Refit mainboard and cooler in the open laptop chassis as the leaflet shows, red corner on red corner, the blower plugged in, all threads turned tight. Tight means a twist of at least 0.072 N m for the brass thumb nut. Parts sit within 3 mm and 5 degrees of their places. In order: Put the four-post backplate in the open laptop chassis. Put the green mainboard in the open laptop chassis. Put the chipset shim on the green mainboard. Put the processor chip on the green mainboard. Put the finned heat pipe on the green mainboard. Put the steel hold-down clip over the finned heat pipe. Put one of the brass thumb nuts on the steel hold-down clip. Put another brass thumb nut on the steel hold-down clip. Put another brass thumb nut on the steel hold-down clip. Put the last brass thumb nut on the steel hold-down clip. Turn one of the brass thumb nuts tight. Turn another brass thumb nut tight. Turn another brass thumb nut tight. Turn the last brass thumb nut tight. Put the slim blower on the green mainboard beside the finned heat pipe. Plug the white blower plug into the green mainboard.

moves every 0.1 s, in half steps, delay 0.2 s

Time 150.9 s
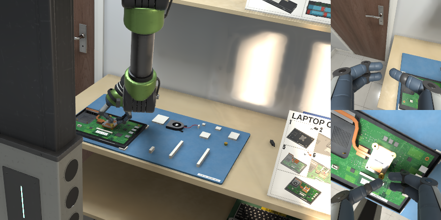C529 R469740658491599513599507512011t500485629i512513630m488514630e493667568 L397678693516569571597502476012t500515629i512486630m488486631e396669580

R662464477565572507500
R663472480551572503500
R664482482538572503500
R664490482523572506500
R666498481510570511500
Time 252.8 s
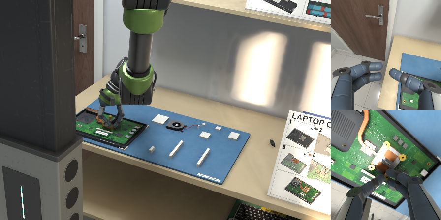C529 R464741658506600501598494519002t500490645i512509646m488509647e489664579 L398678693516568571597502476012t500515629i512486630m488486631e396669580

R504498503500638500500
R504498500502634499500
R504498500502628499500
R504500500504602500500
R503498501504562500500
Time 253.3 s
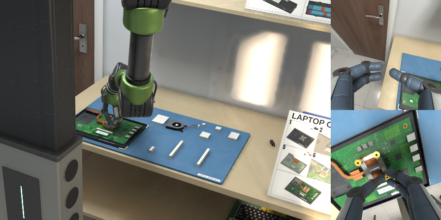C529 R464741659504600495569494427002t500490645i512508646m488509646e490668566 L397678693516568571597502476012t500515629i512486630m488486631e396669580

hold
hold
R503500496500502500500
hold
hold
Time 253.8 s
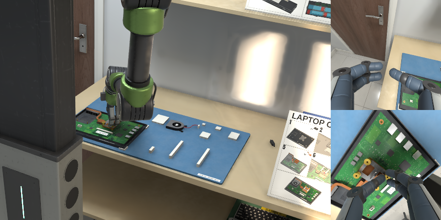C529 R464741659502600496538496408001t500491645i512509646m488508646e490668562 L398678693516568571597502476012t500515629i512486630m488486631e396669580

Rt500505498m500497499
Rt500502500i500499500m500499500
Rt500499500i500501500m500501500
Rt500498500i500502500m500502500
R503500496t500497500i500503500m500503500
Rt500498499i500503500m500503500
hold
R501498497i500501500m500502500
R501498497500494500500m500501500
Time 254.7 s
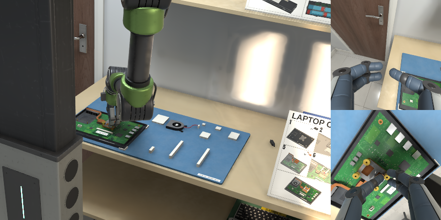C529 R464741659501600496538495408007t500487645i512511646m488511646e490668562 L398678693516568571597502476012t500515629i512486630m488486631e396669580

R500496496499462498500
R498496496499424498500
R498496496500390500500
R498496496501372502500
R498496496501362502500t500501500
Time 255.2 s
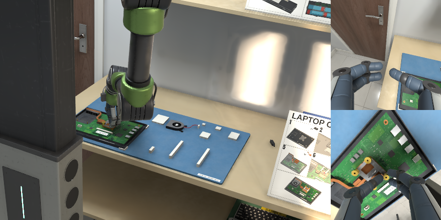C529 R464741658503600495554494416009t500486645i512512646m488513646e490668563 L398678693516568571597502476012t500515629i512486630m488486631e396669580

R498494496501358502500
R499496498501356502500
R501496497501356502500
R500498496498356501500
R502500495498356501500
